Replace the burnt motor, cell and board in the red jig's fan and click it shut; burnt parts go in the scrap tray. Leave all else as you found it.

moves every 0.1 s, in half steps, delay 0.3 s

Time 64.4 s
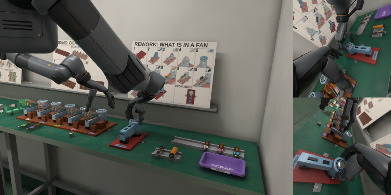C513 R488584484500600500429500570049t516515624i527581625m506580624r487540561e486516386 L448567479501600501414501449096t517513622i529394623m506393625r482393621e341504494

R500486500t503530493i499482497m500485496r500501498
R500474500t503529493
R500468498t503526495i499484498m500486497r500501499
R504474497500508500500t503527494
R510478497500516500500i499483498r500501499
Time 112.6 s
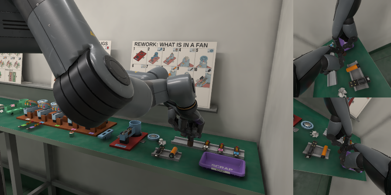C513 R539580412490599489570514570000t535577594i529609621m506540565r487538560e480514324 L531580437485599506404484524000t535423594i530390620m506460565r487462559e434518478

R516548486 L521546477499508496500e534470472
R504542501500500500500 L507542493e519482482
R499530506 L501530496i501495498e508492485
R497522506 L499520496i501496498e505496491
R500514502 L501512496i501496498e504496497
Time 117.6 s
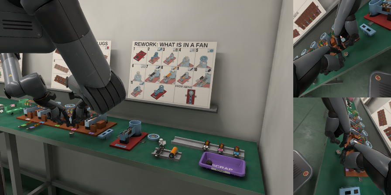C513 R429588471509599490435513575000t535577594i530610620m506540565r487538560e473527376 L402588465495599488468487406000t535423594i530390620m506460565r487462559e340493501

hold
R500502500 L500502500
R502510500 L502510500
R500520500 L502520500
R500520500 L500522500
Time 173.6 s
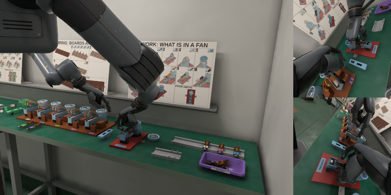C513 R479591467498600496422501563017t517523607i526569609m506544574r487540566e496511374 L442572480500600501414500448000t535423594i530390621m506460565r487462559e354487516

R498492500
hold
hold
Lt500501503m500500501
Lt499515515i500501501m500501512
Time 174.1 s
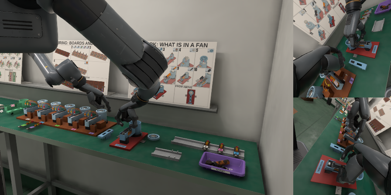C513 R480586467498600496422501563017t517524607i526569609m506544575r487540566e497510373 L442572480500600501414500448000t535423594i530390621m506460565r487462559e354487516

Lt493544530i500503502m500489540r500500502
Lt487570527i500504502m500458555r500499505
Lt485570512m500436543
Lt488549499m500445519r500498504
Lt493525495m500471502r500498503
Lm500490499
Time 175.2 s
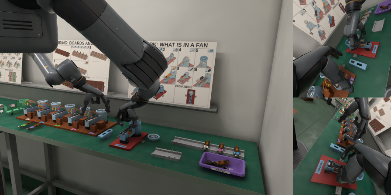C513 R480586467498600496422501563017t517524607i526569609m506544575r487540566e497510373 L442572480500600501414500448096t517513622i529394623m506393625r487460566e354487516

R546480472502528498500 L511518495500526500500t500489500i499511500m500512500
R555484467502534498500e512488439 L513522494500532500500t500489500i499511500m500512500
R559482466502536498500 L515524494500534500500t500488500i499511500m500512500
R559482466502536498500 L517524496500536500500t500487500i499511500m500512500
R557482467502534498500 L515526496500536500500t500489500i500505500m500511500e522498513
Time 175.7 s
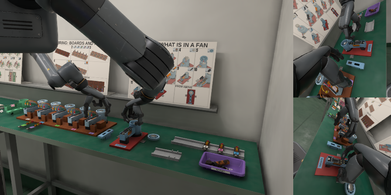C513 R490580462498600497437501578017t517524607i526569609m506544575r487540566e501508361 L445577479500600501405500467067t517497624i527415625m506411625r487460566e356486517

R557482467502534498500 L515526494500536500500t500491500i500503500m500505500
R555484467502534498500 L515524494498536500500t500497500m500503500
R548484472502530498500 L515524494498536500500t500497500i500501500
R539486477500524498500 L515526496500536500500i500503500m500503500
R531492482500518498500 L515526496500534500500i500501500m500501500
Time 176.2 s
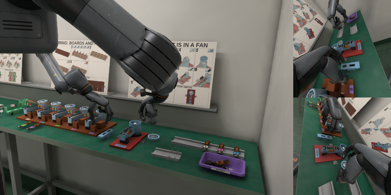C513 R506575453499600500466500594017t517524607i526569609m506544575r487540566e501505346 L449584478500600501400500501040t517482624i526425625m506425625r487460566e362487520

R522494487500514498500 L515522496498532500500
R511496493 L513520496500528500500
R502500498500502500500 L510516497500524500500
R500500500 L508512497500518500500
L506508499500512500500
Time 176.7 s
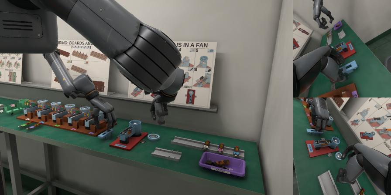C513 R513573448500600500481500598017t517524607i526569609m506544575r487540566e500505341 L453590477500600501405500532037t517480624i526427625m506426625r487460566e370488523

hold
hold
hold
L500516500
L500530500
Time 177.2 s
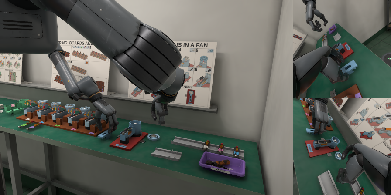C513 R513573448500600500481500598017t517524607i526569609m506544575r487540566e500505341 L454592476500600501409500541037t517480624i526426625m506426625r487460566e374488524

L500530500
L500520500
L500510498
hold
L500500500
Lt499497500i500504500m500503500
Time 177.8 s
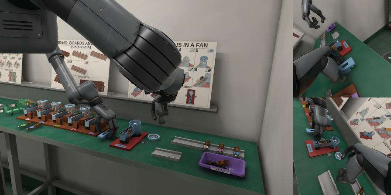C513 R513573449500600500481500598017t517524607i526569609m506544575r487540566e500505341 L454598476500600501409499541037t517480624i526426625m506426625r487460566e374493522

Lt499492500i499509500m500509500
Lt500488500i499512500m500512500
Lt501495499i500503499m500502499
Lt502484495i499508497m500506497r500500498
Lt503470489i499514495m500512494r500500497
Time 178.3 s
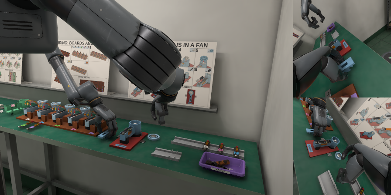C513 R513573448500600500481500598017t517524607i526569609m506544575r487540566e500505341 L454598476500600501409499541023t517474624i525434625m506434625r487460566e374493522

Lt504465484i498519493m500517492r500500497
Lt504466485r500500497
Lt505466485i498520493m500518492r500500497
Lr500500497
Lr500500497
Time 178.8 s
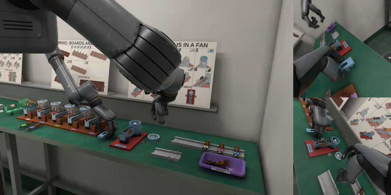C513 R513573448500600500481500598017t517524607i526569609m506544575r487540566e500505341 L454598476500600501409499541019t516470623i525435624m506434624r487459563e374493522

L500498500
L500492500r500499497
L500482500
L502468498
L511458495r500499499
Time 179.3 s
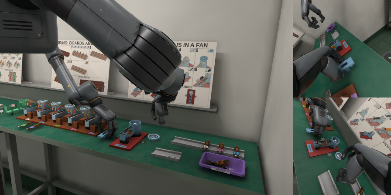C513 R513573448500600500481500598017t517524607i526569609m506544575r487540566e500505341 L454598476500600501409499541019t516470623i525435624m506434624r487459559e374493522

L534452488
L557452479
L574450474e574480518
L581450469
L577458470
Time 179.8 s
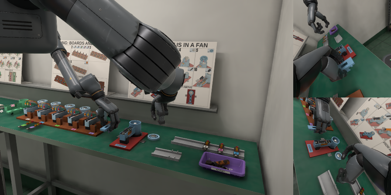C513 R513573448501600500481500598017t517524607i526569609m506544575r487540566e500505341 L461587474500600501409500541019t516470623i525435624m506434624r486458557e380487526

L564472474
L541500483
L519524492
L506522497
R500500500 L502508500
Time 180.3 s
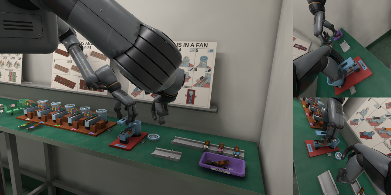C513 R513573448500600500481500598017t517524607i526569609m506544575r487540566e500505341 L479579467500600502409499541019t516470623i525435624m506434624r486458557e398486527

hold
hold
L498502500498498500500
L498508500496498499500
L500512500
L500512500498500500500
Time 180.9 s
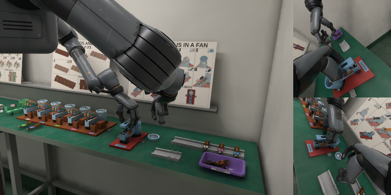C513 R513573448500600501481500598017t517524607i526569609m506544575r487540566e500505341 L480582467500600501409499541019t516470623i525435624m506434624r486458557e398488526

L500514500
L500516500
L500514500
L500514500
L498510500
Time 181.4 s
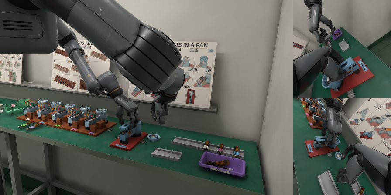C513 R513573448500600500481500598017t517524607i526569609m506544575r487540566e500505341 L480585467500600499408500540019t516470623i525435624m506434624r486458557e398491525

L498508502
hold
L498504500
L500504500
hold
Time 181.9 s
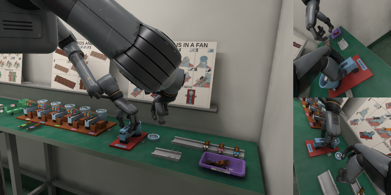C513 R513573448500600500481500598017t517524607i526569609m506544575r487540566e500505341 L480588467500600499408501540019t516470623i525435624m506434624r486458557e397493524

hold
L502504498
hold
L502504498
hold
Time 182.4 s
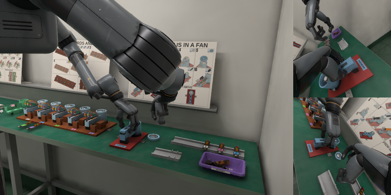C513 R513573448500600500481500598017t517524607i526569609m506544575r487540566e500505341 L480588467500600499408501540019t516470623i525435624m506434624r486458557e398493524

L502504498
hold
Lm500517494r500499500
hold
hold
L500510500
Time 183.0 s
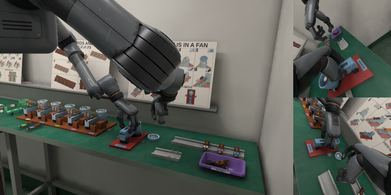C513 R513573448501600501481500598017t517524607i526569609m506544575r487540566e500505341 L480588467500600499408500540019t516471623i525435624m506435624r486457557e398493524

L500516500
L498520502
L498522502
L498524502
L498520502
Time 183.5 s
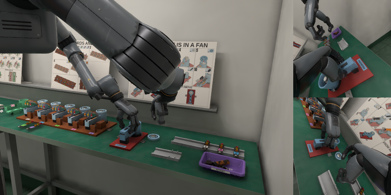C513 R513573448501600501481500598017t517524607i526569609m506544575r487540566e500505341 L480589467501600499408501540019t516471623i525436624m506435624r486457557e398494524

L498506502
L498492502
L498492500t505465484m500517492
L498492500
hold
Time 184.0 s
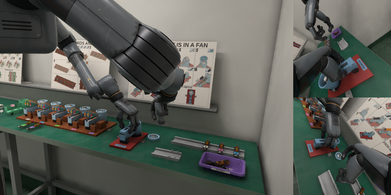C513 R513573448500600500482500598017t517524607i526569609m506544575r487540566e499505341 L480588467500600499408500540019t516471623i525435625m506435625r486457557e397493524

hold
hold
hold
Rt500498504i500504506m500500505
Rt499489512i501515514m500505522
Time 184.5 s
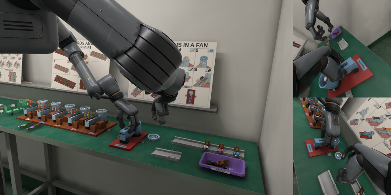C513 R514573448500600500482500598017t517524607i526569609m506544575r487540566e500505341 L480588467500600499408500540019t516471623i525435625m506435624r486457557e397493524

Rt499476515i502528514m500527542
Rt500470510i503530507m500552542 Lt505466485
Rt501477503m500552525
Rm500537507
Rt500495499m500518500
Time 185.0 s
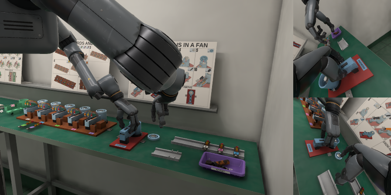C513 R514573448500600500481500598067t516501623i528598625m506569618r487540566e500505341 L480588467500600499408500540019t516471623i525435625m506435625r486457557e397493524

Rt500497499i500501500
hold
Lt503474490i499514495m500513494
Lt501491498i500505499m500505499
Lt500501500i500499500m500499500
Lt500501500i500499500m500499500
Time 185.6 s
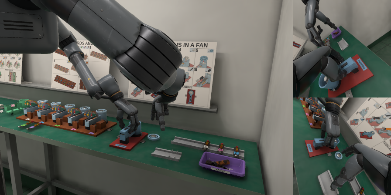C513 R513573448500600500481500598096t517487622i529606623m506607625r487540566e500505341 L480588467500600499408500540019t516471623i525435625m506434625r486457557e397493524

Lt500501500i500499500m500499500
Lt500502500i500499500m500499500
Lt500506499i500495499m500496499r500501501
L500500500t501507500i501493499m500493499r500501505
Li500496500m500495500
Lm500499500r500501505
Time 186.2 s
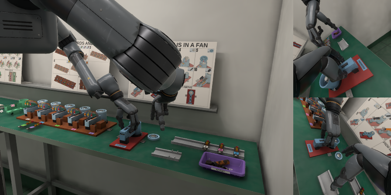C513 R513573448500600500481500598096t517487622i529606623m506607625r487540566e500505341 L480588467500600499408500540026t516474623i525431625m506431625r486457557e397493524

Lr500501505
Lr500501504
Lr500501503
hold
R500502502500502500500t500503501i499493502m500497500 L500498500
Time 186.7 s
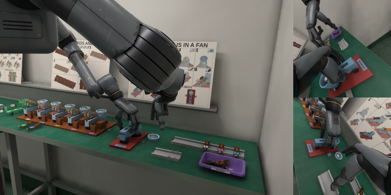C513 R513573448500600500481500598096t517487622i529606623m506607625r487540566e500505341 L480588467500600499408500540037t517480623i526427625m506427625r487459565e397493524

R498512516500508500500t500508502i499487502m500491500 L500490500
R495526534500514500500t500512502i499487501m500488500 L500480500
R493538552500520500500t500508501i500497500m500489500 L500464500e502470512
R493546566500526500500t500504500i500498500m500496500 L496454503500496500500e498464514
R494552574500530498500t500503500i500498500m500496500 L481458508500486500500
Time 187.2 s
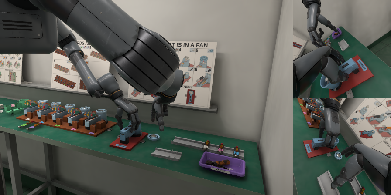C513 R513576452500600500487500599085t517495624i528594625m506599625r487540566e498508344 L480585467500600499408500540037t517480623i526427625m506427625r487460566e397491525

R492556576500532498500t500503500 L466468512500476500500
R491552569502530498500i500501500m500498500 L453480516500468500500
R492544561502526498500t500506501i500499500m500497500r500500498 L449490519500464500500
R494532546500520498500t500499500i500502500m500500499r500500501 L449494517502464500500
R497524534500514498500t500502500i500499500m500498500r500500499 L449496517502462500500
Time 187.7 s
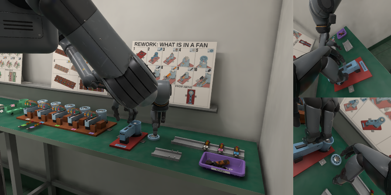C513 R511590470499600500514500599075t517501624i528592625m506592625r487540566e488520363 L473576469501600499403501524037t517480623i526427625m506427625r487460566e388486527

R500514518502508498500t500505500i500497500m500497500r500500498 L449496517502462500500e452494494
Rt500509500i500495500m500495500r500500497 L447496517500464502500
Rt500498499i500501499m500502500r500500502 L449494517500464502500
Ri500502499 L449494517502464500500
L449494517502464500500
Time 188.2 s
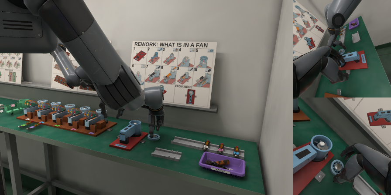C513 R510595478500600500524500597065t517507624i527589625m506588625r487540564e483522372 L459574474500600500401500489037t517480623i526427625m506427625r487460566e374485525

L451496518502464500500
L458498514500470502500
L466498512500476502500
L477496509502482500500
L483498506502486500500
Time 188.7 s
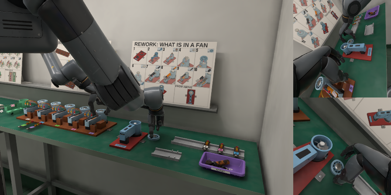C513 R510595478500600500524500597072t517503623i528591624m506591625r487540567e483523371 L446573479500600500409500458037t517480623i526427625m506427625r487460566e364483522

L490500503
hold
hold
hold
R500514500
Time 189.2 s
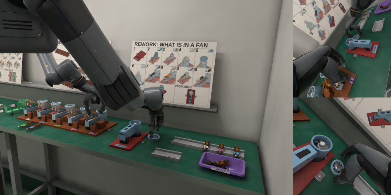C513 R510595478500600500524500597073t517502623i528591624m506591625r487540567e482523371 L442572480500600501414500449037t517480623i526427625m506427625r487460566e362482521

R502528500
R500530500
R500520500
R500510500
R500504500
hold
Rt500504500i500495500m500497500
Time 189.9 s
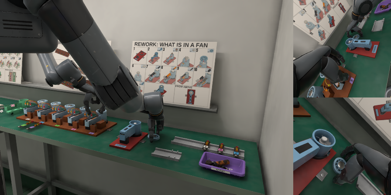C513 R510601478500600500524500597072t517502623i528591624m506591624r487540567e481523374 L442572480500600501414500449037t517480623i526427625m506427625r487460566e362483522

Rt500510500i499490500m500491500
Rt500514500i499486500m500488500
R500502498t500513500i499493500m500488500
Rt500505500i499495500m500495500
Rt500499500i500501500
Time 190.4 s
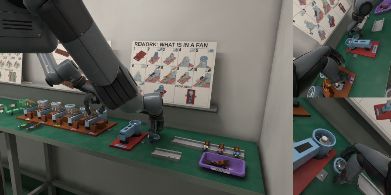C513 R510601478500600501524499597062t517507623i527584624m506586624r487540567e481523374 L442572480500600501414501449037t517480623i526427625m506427625r487460566e362483521

Rt501513499i499493500m500494499r500500498
Rt502529495i499486498m500487497r500500497
Rt503541490i498480497m500482495r500500497
Rt503539490r500500497
Rt504540489i498478496m500480494r500500497
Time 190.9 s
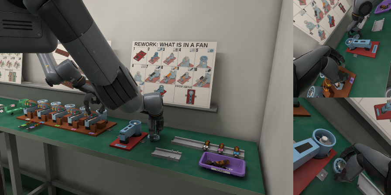C513 R510601478500600500524500597051t517511623i526579625m506578624r487540566e481523374 L442572480500600501414500449037t517480623i526427625m506427625r487460566e362483521

Ri498478495r500500497
Rt504538489i498479495m500481494r500500497
Rt504534492i499482497m500484496r500500497
R500494500t504531493i499484497m500485496
R500484500t503528495i499485498m500487497r500501498
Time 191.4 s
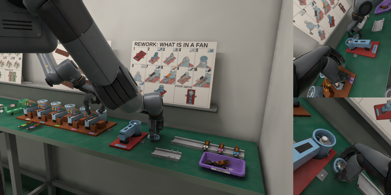C513 R510601478500600500524500597049t516513624i526578625m506578624r487540561e481523374 L442572480500600501414501449037t517480623i526427625m506427625r487460566e362483522

R502468500t503526496i499486498m500488497
R500452500t503524496i499487498
R500434500t503523496m500489497r500501499
R498424500500498500500t503525496m500488497
R490436503498486500500t503531493i499483497m500485496r500501499
